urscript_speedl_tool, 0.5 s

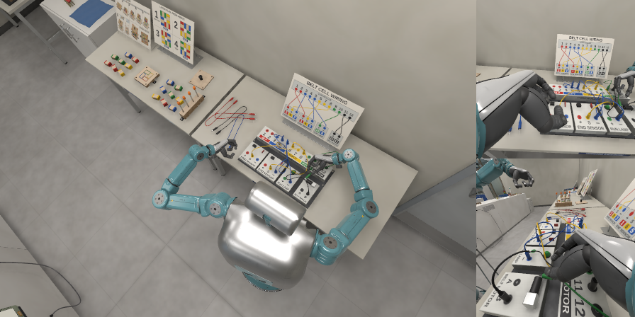R 217 1459 538, -56 68 -47, -65 0 76, 8, tips 15 30 124, 16 64 126, 6 43 74. L -186 1325 609, 67 71 -23, -33 1 -95, 9, tips 17 -30 106, 17 -65 108, 6 -43 74. Base. Camera 2387, -12 91 39, 99 13 0

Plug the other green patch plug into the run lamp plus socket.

speedl(in_tool([-0.059, -0.003, 0.084, 0.01, -0.01, -0.01]), a=5) # right
rq_move(233) # right
set_thumb([0.000, 0.000, 0.000]) # right
set_index([0.000, 0.000, 0.000]) # right
set_middle([0.000, 0.000, 0.000]) # right
speedl(in_tool([0.000, 0.000, 0.000, 0.00, 0.00, 0.00]), a=5) # left
rq_move(229) # left
set_thumb([0.000, 0.000, 0.000]) # left
set_index([0.000, 0.000, 0.000]) # left
set_middle([0.000, 0.000, 0.000]) # left
set_base([0.000, 0.000, 0.000])
